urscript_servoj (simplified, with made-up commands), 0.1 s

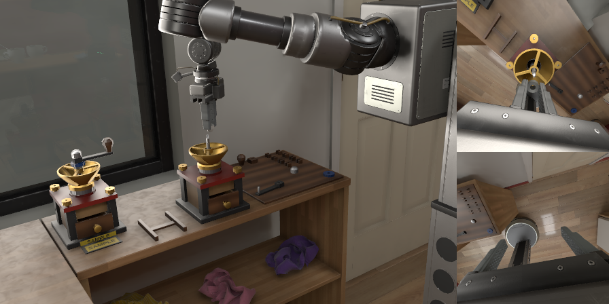R joints 130 40 -115 119 -77 27 166, 455 -282 368, 0 0 -100, 0 -100 0, 110. L joints 125 64 -126 119 -79 11 -7, 421 446 259, 0 0 -100, 53 -85 0, 21. Torso joints 802. Base. Camera -781 1090 674, 81 -47 -35, -52 -85 -5
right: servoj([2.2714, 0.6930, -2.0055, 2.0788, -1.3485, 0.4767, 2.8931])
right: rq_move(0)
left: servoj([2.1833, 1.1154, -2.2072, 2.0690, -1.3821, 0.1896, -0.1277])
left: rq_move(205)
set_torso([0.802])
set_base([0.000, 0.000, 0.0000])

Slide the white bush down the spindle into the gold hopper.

right: servoj([2.2709, 0.6923, -2.0056, 2.0778, -1.3484, 0.4767, 2.8928])
left: servoj([2.1761, 1.1117, -2.2083, 2.0502, -1.3783, 0.1889, -0.1421])
left: rq_move(255)
set_base([0.000, 0.000, -0.0003])
